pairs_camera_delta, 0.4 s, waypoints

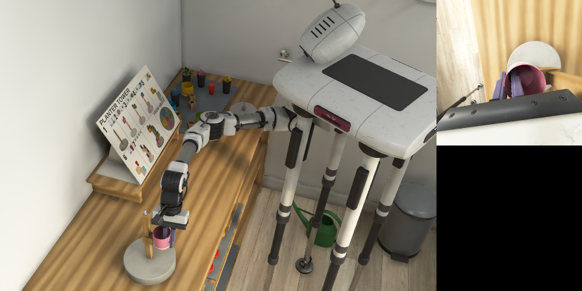R -161 316 1516, -10 92 39, -98 -15 11, 10. Base. Camera 2164, 4 -75 -66

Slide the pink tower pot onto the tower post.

position x=-3 y=+48 z=+45 rotation rx=+0.0 ry=+0.5 rz=+0.2 grip=-10 | base forward=+0 left=+0 turn_left=+0.0
